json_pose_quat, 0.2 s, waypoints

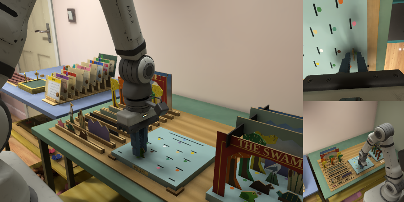R 437 42 47, 1 0 -100, -100 -3 -1, 16. Base. Camera 21 -421 411, 67 66 -34, 70 -71 -1
{"arm": {"position": [0.437, 0.042, 0.047], "rotation": [0.003, -0.717, 0.697, -0.001], "gripper": 0.016}, "base": [0.000, 0.000, 0.000]}

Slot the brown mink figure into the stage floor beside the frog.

{"arm": {"position": [0.435, 0.044, 0.072], "rotation": [0.004, -0.717, 0.697, -0.001]}}
